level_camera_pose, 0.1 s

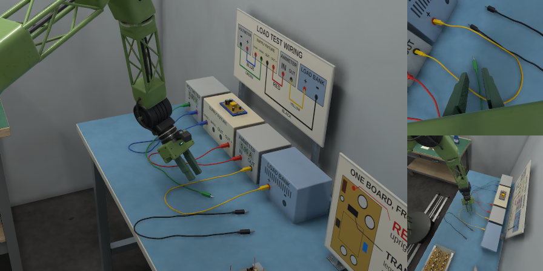R -5 957 1400, 55 77 -33, -52 1 -86, 28. Base. Camera 1015, 1 50 87, 100 -2 0
R499739600555577467448501414028 B500500500

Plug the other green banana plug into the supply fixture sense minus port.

R500741599
